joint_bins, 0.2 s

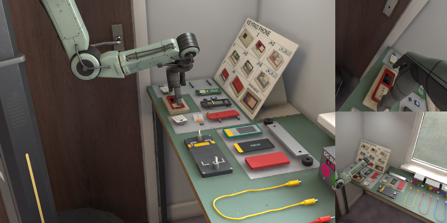R joints 35 8 95 38 -105 -88, 475 -129 44, -1 0 -100, 45 89 0, 80, tips 20 -12 148, 20 124 149, 8 52 89, -13 48 79. Torso joints 721. Camera -404 -1189 667, 55 70 -45, 77 -64 -4

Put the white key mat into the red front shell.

128 128 129 128 127 129 178 128 128 128 128 128 128 128 128 128 128 128 128 128
